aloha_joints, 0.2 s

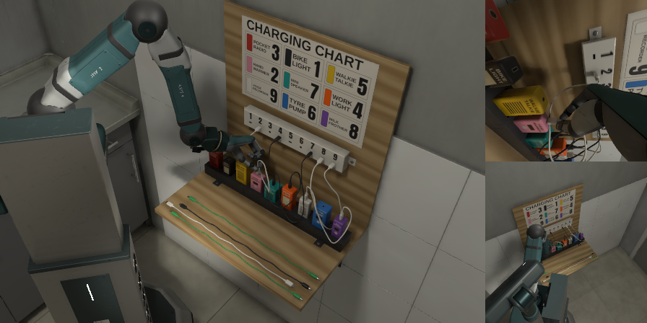R joints 89 45 128 -53 -43, 53 -534 987, -41 -48 -78, 55 -81 21, 0, tips 15 39 124, 16 56 125, 6 44 74. Torso joints 784. Base. Camera -1005 -290 1989, 73 -14 -67, -19 -98 0
[1.562, 0.785, 2.226, -0.918, -0.749, 0.00, 0.015, 0.039, 0.124, 0.016, 0.056, 0.125, 0.006, 0.044, 0.074, 0.784, 0.000, 0.000, 0.000]

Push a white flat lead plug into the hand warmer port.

[1.562, 0.788, 2.224, -0.917, -0.749, 0.00, 0.015, 0.037, 0.124, 0.016, 0.056, 0.125, 0.006, 0.044, 0.074, 0.784, 0.000, 0.000, 0.000]
